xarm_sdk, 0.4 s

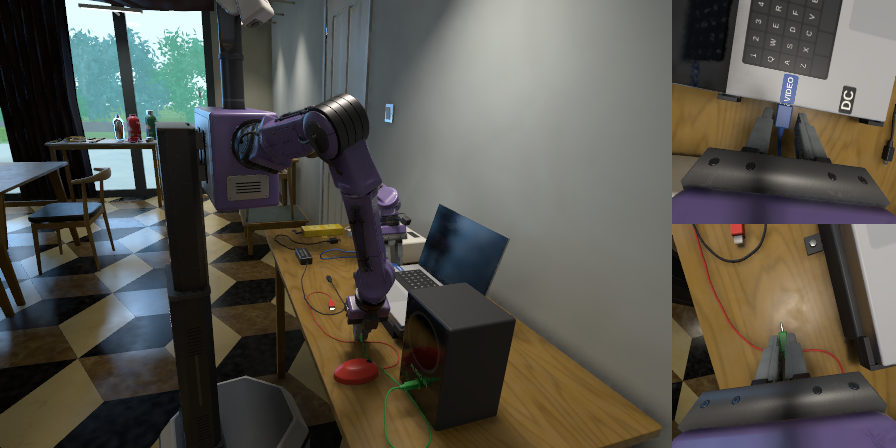R 254 -420 28, 8 38 -92, 97 -23 0, 11. L 529 -144 59, -6 -39 -92, -99 13 1, 33. Base. Camera -167 -1138 585, 41 86 -31, 91 -42 3
right.set_servo_cartesian([254.3, -420.5, 27.5, -179.8, -22.9, 76.9])
right.set_gripper_position(95)
left.set_servo_cartesian([528.6, -144.3, 59.2, 179.6, -23.0, -97.5])
left.set_gripper_position(295)
base.move(0.0, 0.0, 0.0)

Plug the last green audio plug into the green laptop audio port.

right.set_servo_cartesian([314.9, -441.8, 96.2, -179.8, -22.9, 78.2])
right.set_gripper_position(0)
left.set_servo_cartesian([534.4, -93.4, 121.4, 180.0, -24.8, -96.6])
left.set_gripper_position(332)
